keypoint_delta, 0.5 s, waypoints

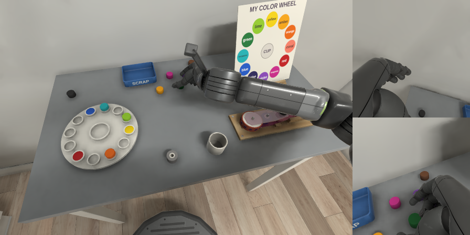R 16 402 438, -65 70 29, 41 0 91, 32, tips 15 15 124, 15 79 126, 6 43 74, -10 40 66, -21 39 60. L -398 157 279, 52 70 49, 69 0 -73, 96, tips 15 12 123, 21 -106 124, 4 -106 125, -13 -107 122, -28 -104 102. Base. Camera 455, 1 82 57, 100 -1 0

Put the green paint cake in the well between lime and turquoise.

R518516511501500506499500498t500500500i500500500m500500500r500500500l500500500 L500500500500500500500499500
